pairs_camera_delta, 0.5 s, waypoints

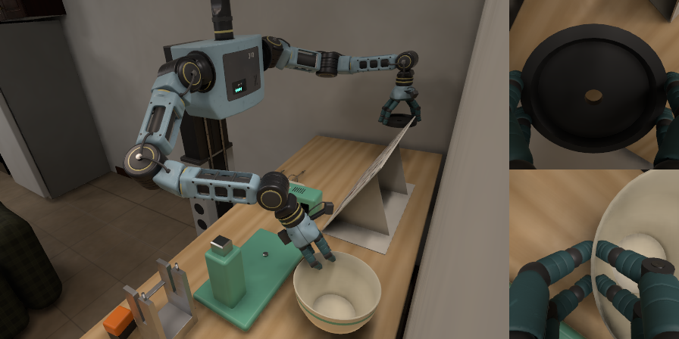R 166 216 720, 57 77 30, 5 33 -94, 0, tips 19 -5 130, 19 7 130, -19 7 131, -19 -5 130. L 578 -202 1194, 8 90 42, -99 10 -2, 112, tips 18 67 130, 19 -68 130, -19 -69 130, -19 68 130. Base. Camera 625, -8 -88 -47

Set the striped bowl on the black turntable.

R: position x=-4 y=-44 z=-23 rotation rx=+0.3 ry=+0.4 rz=-0.5 thumb thumb_x=+0 thumb_y=+34 thumb_z=-29 index index_x=+0 index_y=-47 index_z=-53 middle middle_x=+0 middle_y=-47 middle_z=-53 ring ring_x=+0 ring_y=+44 ring_z=-51 | L: position x=-11 y=-51 z=-38 rotation rx=-0.5 ry=+0.1 rz=-0.2 grip=-8 thumb thumb_x=-1 thumb_y=-17 thumb_z=+5 index index_x=+1 index_y=+25 index_z=+6 middle middle_x=+1 middle_y=+29 middle_z=+7 ring ring_x=+1 ring_y=-29 ring_z=+7 | base forward=+0 left=+0 turn_left=+0.0
